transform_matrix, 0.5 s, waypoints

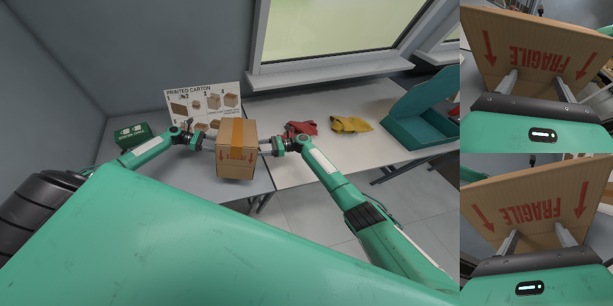R 581 57 947, -33 92 -20, 92 27 -28, 80. L 526 254 950, 23 -95 -19, -92 -28 28, 80. Base. Camera 122 27 1565, 52 20 -83, 36 -93 0
right matrix: 0.208 0.921 -0.329 0.581 0.275 0.268 0.923 0.057 0.939 -0.283 -0.198 0.947; gripper: 0.080
left matrix: 0.324 -0.918 0.226 0.526 -0.113 -0.275 -0.955 0.254 0.939 0.284 -0.193 0.950; gripper: 0.080
base: 0.000 0.000 0.000

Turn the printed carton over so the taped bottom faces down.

right matrix: 0.821 0.451 -0.350 0.566 0.332 0.120 0.935 0.057 0.464 -0.884 -0.051 0.975; gripper: 0.079
left matrix: 0.876 -0.439 0.201 0.516 0.158 -0.135 -0.978 0.238 0.456 0.888 -0.049 0.978
